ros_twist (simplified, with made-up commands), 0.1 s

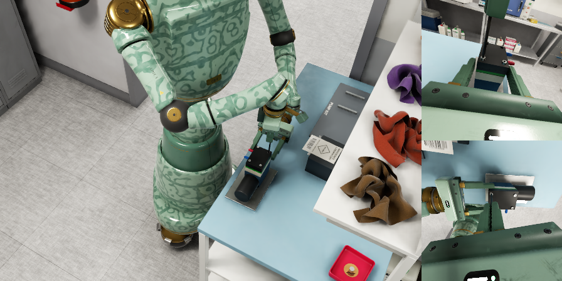R 431 15 191, 0 1 -100, 68 -74 0, 3. L 414 14 100, 45 -87 -19, -89 -46 -1, 63. Base. Camera 1084 -664 1296, -52 36 -77, 56 83 1

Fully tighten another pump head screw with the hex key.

right_twist: {linear: {x: 0.000, y: 0.000, z: 0.000}, angular: {x: 0.00, y: 0.00, z: 0.00}}
right_gripper: {position: 0.000}
left_twist: {linear: {x: 0.000, y: 0.000, z: 0.000}, angular: {x: 0.00, y: 0.00, z: 0.00}}
left_gripper: {position: 0.063}
cmd_vel: {linear: {x: 0.000, y: 0.000}, angular: {z: 0.00}}
